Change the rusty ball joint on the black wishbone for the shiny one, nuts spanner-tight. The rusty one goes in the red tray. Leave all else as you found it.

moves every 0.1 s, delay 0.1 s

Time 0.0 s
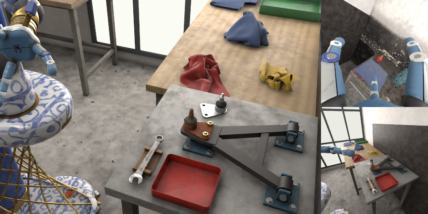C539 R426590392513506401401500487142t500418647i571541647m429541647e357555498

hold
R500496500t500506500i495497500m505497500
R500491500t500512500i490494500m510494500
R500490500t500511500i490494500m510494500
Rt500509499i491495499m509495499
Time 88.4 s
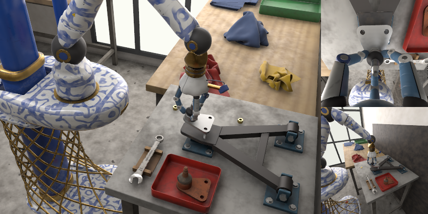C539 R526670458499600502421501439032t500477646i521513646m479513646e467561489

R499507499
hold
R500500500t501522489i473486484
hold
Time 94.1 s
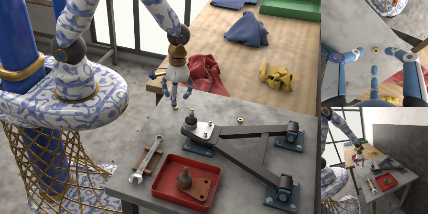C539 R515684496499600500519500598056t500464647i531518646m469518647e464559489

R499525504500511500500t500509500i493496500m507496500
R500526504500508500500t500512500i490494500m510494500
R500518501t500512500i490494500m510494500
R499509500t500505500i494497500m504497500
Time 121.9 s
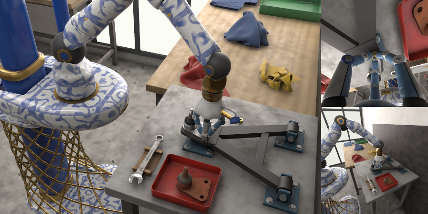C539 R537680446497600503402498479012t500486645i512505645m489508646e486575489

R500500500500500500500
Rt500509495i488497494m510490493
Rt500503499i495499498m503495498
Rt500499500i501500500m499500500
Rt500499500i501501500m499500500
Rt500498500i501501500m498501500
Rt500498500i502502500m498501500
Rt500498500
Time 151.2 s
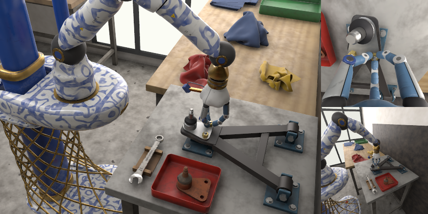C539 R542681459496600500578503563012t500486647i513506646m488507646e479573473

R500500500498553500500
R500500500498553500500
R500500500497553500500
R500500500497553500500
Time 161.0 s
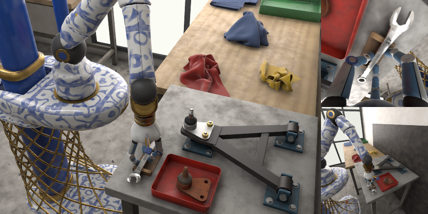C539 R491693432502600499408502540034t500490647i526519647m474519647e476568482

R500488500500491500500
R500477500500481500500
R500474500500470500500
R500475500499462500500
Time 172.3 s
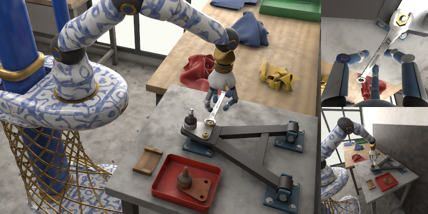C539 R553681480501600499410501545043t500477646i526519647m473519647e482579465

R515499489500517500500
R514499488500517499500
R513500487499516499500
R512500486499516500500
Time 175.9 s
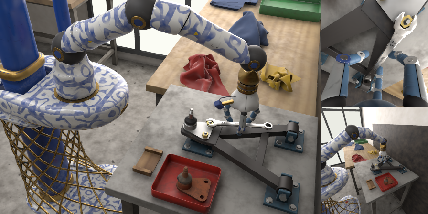C539 R565681453500600499517501599055t500477646i527531647m474534647e490589464

R495500482499506500500
R495500483498505500500
R495500484498504500500
R496500486
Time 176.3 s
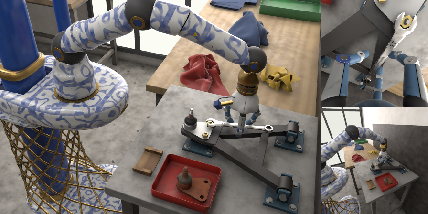C539 R564681451500600499523501597056t500477646i527531647m474534647e490589464

hold
hold
R495500485499502501500
R494500483499504501500
R494500482498506500500
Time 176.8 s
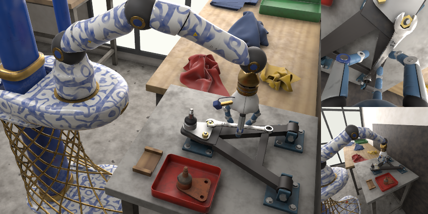C539 R564681451500600500525500597056t500477646i527531647m473534647e490589464

R493500483498506500500
R494500484
R495500485
hold
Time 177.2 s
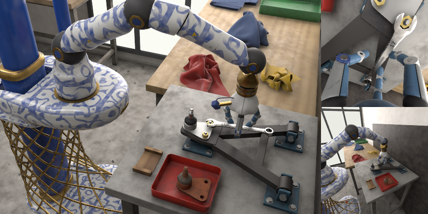C539 R563681450500600500531500595056t500477646i527532647m473535647e489589463

hold
R494500484499503501500
R493500483499505501500
R492500482498506500500
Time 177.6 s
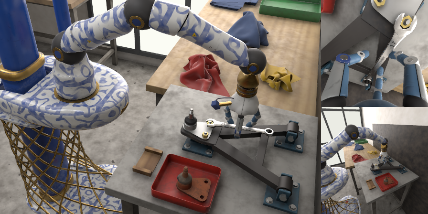C539 R563681449500600500533500594057t500477646i527532647m473535647e489589463

R492500482498506500500
hold
R494500485
hold
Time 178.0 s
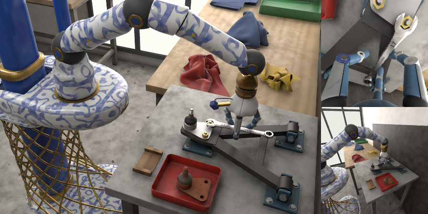C539 R563681448500600499538500592057t500477646i527533647m473535647e488588463

hold
R493500484499503501500
R492500483499505501500
R491500482499506501500
R491500483498505501500
hold
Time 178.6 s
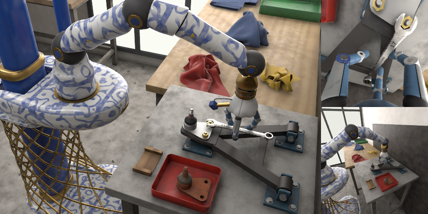C539 R562681446500600500543500590057t500477646i527533647m473535647e488588463

hold
R492500484499503501500
R490500483499506501500
R490500482498506501500
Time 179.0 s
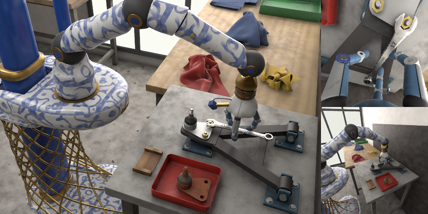C539 R561681446500600500545500589058t500477646i527533647m473536647e488588463

R490500483498505501500
R491500484499504501500
hold
R492500486
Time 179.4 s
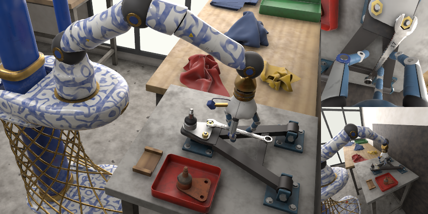C539 R561681445500600500551500586059t500477646i527534647m473537647e488587462

hold
hold
R491500485498503501500
R490500484498505501500
R489500484499505501500
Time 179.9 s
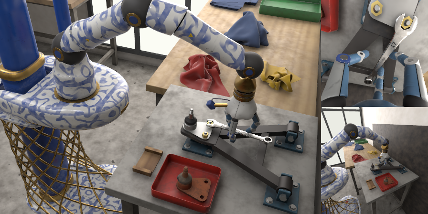C539 R560681444500600500553501585059t500477646i527534647m473538647e487587462

R489500484499505501500
R490500484
hold
hold
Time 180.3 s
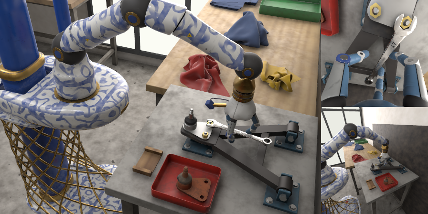C539 R560681444500600500557500582060t500477646i527534647m473538647e487587462

R494501489500500501500
R496503493501498502500
R499503498501496501500
R502502501501496500500
R502501503502496499500
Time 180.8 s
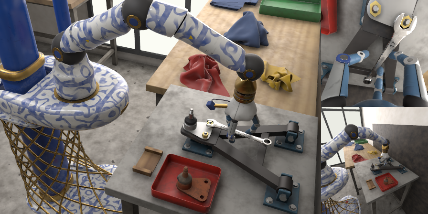C539 R560681445499600502554499584055t500477646i527531647m473533647e488588462

R501500503501496499500
R499500500
hold
R498500497m501493499
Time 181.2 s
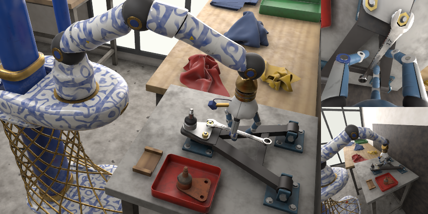C539 R562681447501600504550497586045t500477646i526521647m473522647e488589462

hold
Ri500493499
R498500498
R499500499
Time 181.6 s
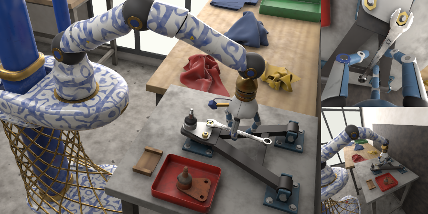C539 R562681447501600504550497586044t500477646i526520647m473521647e488589462

R499500499
hold
Rm500495500
hold
Rt500504501
Rt500506500
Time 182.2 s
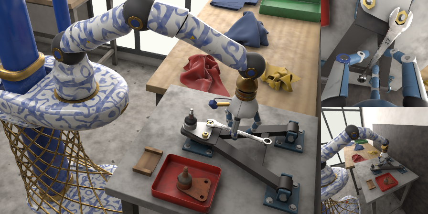C539 R563681448500600503550497586043t500477646i526518647m473519647e489589462

Rt500506500
Rt500507499
Rt500507499
Rt500508499
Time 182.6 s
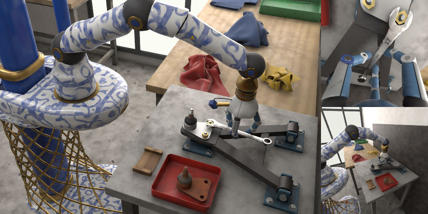C539 R563681448500600503550497586037t500485646i526518647m473519647e489589462

Rt500508498
hold
Rt500509496
Rt500509497
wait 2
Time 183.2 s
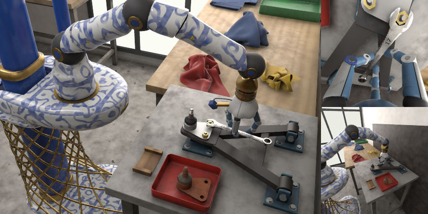C539 R562681448500600503550497586035t500491646i526519647m473521647e489589462

Rt500507497m500493499
hold
R499500500500498500500
R500500501500497500500
R501499502500497500500
R502499502500497500500
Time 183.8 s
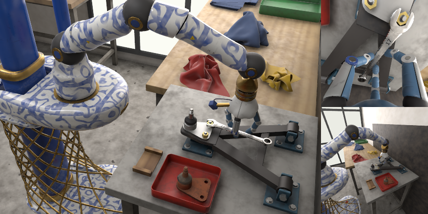C539 R563681448500600503548497588035t500491647i526520647m472520647e489589462

R503499502501496500500
R504500502501496500500
R503500500500499500500
R502499498500503500500
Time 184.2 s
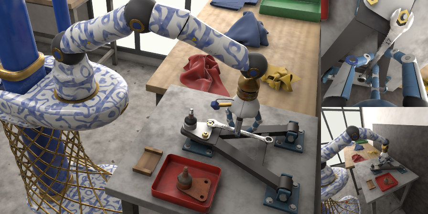C539 R564681449500600504544496590035t500490647i526520647m473520647e490590462

R502499496500505500500
R502500496500504500500
R504500498500501500500
R507499500500498500500
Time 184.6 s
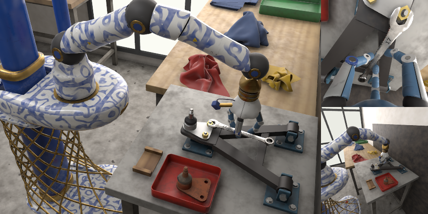C539 R565681448500600504548497588035t500490647i527519647m473520647e490591462

R509498500
R510498499
R506499499
hold
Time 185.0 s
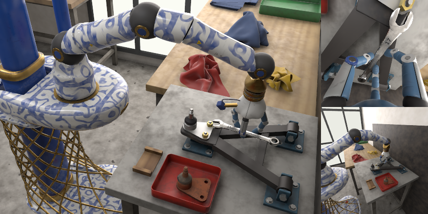C539 R568681447500600504546497588035t500490647i526519647m473520647e493595463

hold
R500487499499499500500
R498477496499498500500
R490482487498498500500
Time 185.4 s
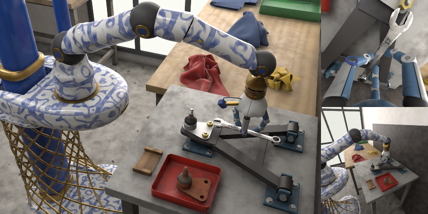C539 R568678447500600503546497589035t500490647i526519647m473520647e493595463

R483494476497498500500
R481501473497497500500
R483501477497497501500
R490500486
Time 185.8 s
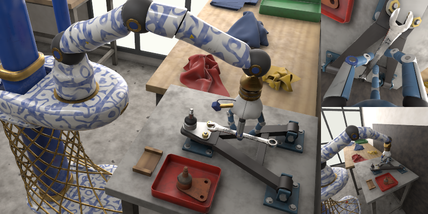C539 R562676438500600499542501591035t500490647i526519647m473520647e488590460

hold
hold
hold
R505501501500501500500
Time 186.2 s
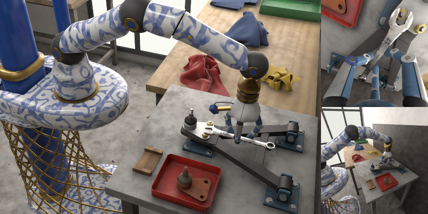C539 R560676435499600498542502591035t500490647i526519647m473520647e487589459

R509504501
R509507501
R505509500
R501509500
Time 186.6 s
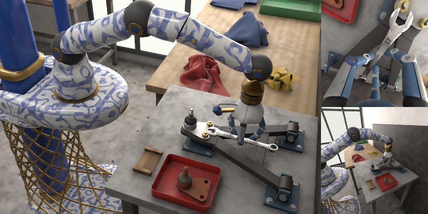C539 R563678436499600498542502591035t500490647i526519647m473520647e489592460

R499507500500500499500
R498504501
R496501501
R495500501
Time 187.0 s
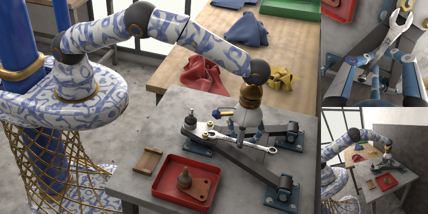C539 R563681436499600498542502591035t500490647i526519647m473520647e490593459

R494499501
R496498503500497500500
R498499504500495500500
R498500501500499500500
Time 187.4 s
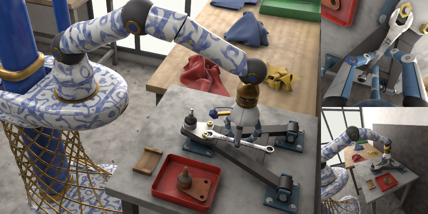C539 R561681437500600498540502592035t500490647i526519647m473519647e488591459

R496499497500504500500
R495499495500507500500
R495499496500506500500
R497499499500501501500
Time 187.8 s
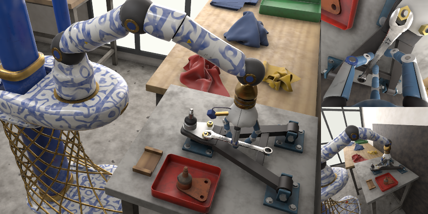C539 R559681436500600498545502589035t500490647i526519647m473520647e487590459

R499499503500496501500
R499500506500493500500
R499499506500494500500
R498499501500499500500
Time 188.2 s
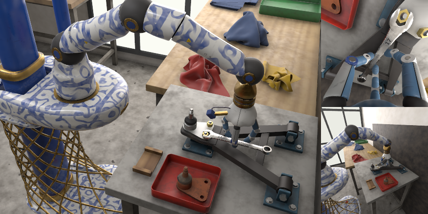C539 R559681437499600498540502592035t500490647i526519647m472519647e487589459

R497499497500504500500
R496499495501507500500
R496499496501506500500
R498500499500501500500
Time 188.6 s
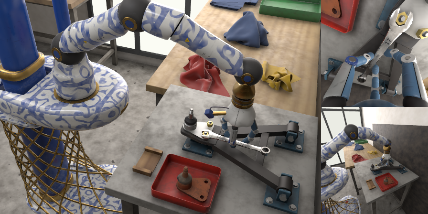C539 R558681436499600499545502589035t500490647i526519647m472519647e486588459

R500499503500497500500
R501499503500496500500
hold
hold
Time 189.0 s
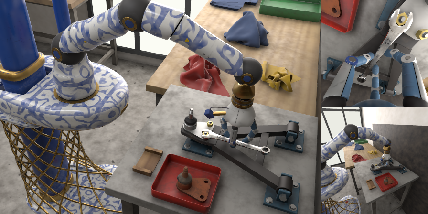C539 R558681436499600499542502591035t500490647i526519647m472519647e486588459

hold
R497499495500507500500
R494499490500514500500
R492499488500517500500
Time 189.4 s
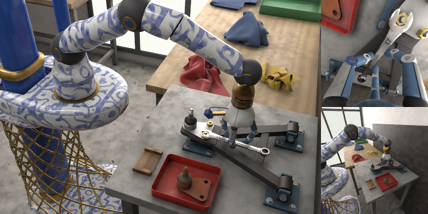C539 R557681435499600498548502588035t500490647i526519647m472519647e486588459

R492499489500516500500
R491499489500516500500
R490500489500516500500
R489500490500516501500
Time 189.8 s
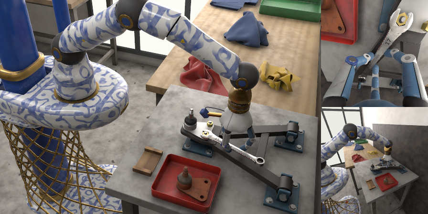C539 R554681430499600499568501573035t500490647i526519647m472519647e484587458

R490499491500515501500
R493499494500509500500
R496499497500503500500
hold
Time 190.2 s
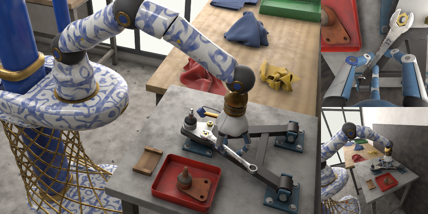C539 R551681428499600499579501561035t500491647i526520647m472520647e483586458

hold
R495499497500506500500
R490499494500512500500
R487499493500515500500
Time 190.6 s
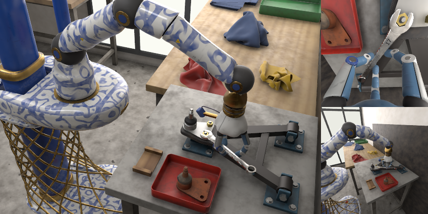C539 R549681427499600499583502555035t500491647i526520647m472520647e483585458

R486500493500516501500
R487499494500516501500
R487499495500515501500
R490499496500509500500
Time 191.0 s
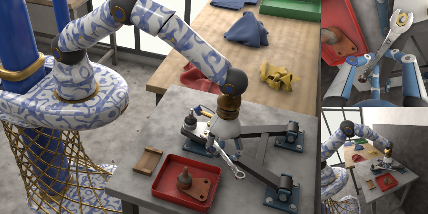C539 R545681424499600499594502535035t500492646i526520647m472522647e481583458

hold
hold
hold
Rt500496499
hold
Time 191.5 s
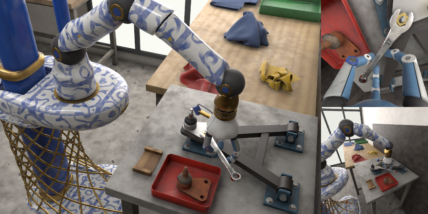C539 R544681424499600499595501530035t500492646i526521647m472522647e480582458

Rt500496499
Rt500496499
Rt500494500
Rt500492501
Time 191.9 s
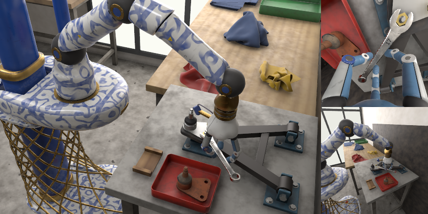C539 R544681424499600499595501530038t500487645i526520647m472521647e480582458

hold
hold
hold
R491499498500507501500
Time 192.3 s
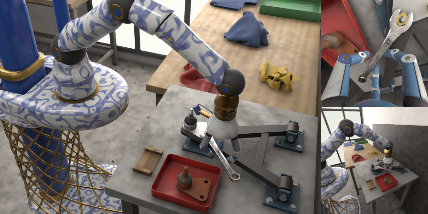C539 R544681424499600499595501530043t500480646i526520647m472521647e480582458

R485499497500513501500
R481499497500516500500
R481500497500516500500
R481500498500516501500
